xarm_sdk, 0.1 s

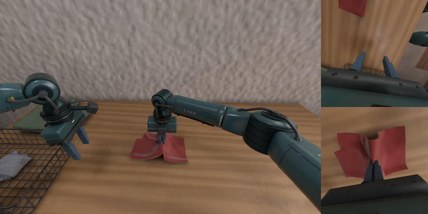R 534 -6 854, 1 0 -100, -5 -100 0, 4. L 407 250 962, 0 -10 -99, -100 0 0, 50. Base. Head 0 34. Camera 118 0 1316, 83 0 -56, 0 -100 0
right.set_servo_cartesian([533.9, -5.9, 854.1, -179.8, -0.5, -3.0])
right.set_gripper_position(27)
left.set_servo_cartesian([406.9, 249.6, 962.1, -180.0, -5.9, -89.8])
left.set_gripper_position(389)
base.move(0.0, 0.0, 0.0)
head.move(0.1, 34.4)

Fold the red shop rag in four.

right.set_servo_cartesian([532.9, -6.8, 886.2, -180.1, -0.2, -3.3])
right.set_gripper_position(40)
left.set_servo_cartesian([407.0, 249.7, 961.8, -180.0, -5.9, -89.8])
base.move(-0.2, 0.1, 0.0)
